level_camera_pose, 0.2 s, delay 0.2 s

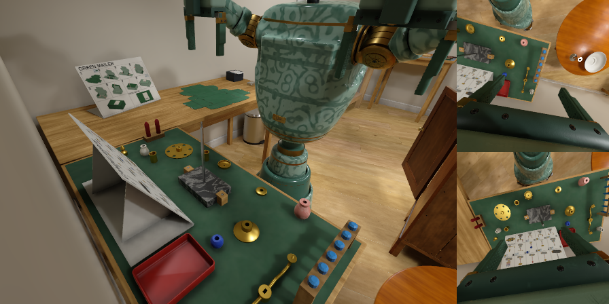R -61 89 659, 0 100 0, 70 0 -71, 110. L 248 87 369, 0 100 0, 70 0 -71, 110. Base. Camera 546, 1 54 84, 100 -3 0
R485522415500600500570500429110 L562522342500600500570500429110 B500500500

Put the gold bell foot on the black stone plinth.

B508476494
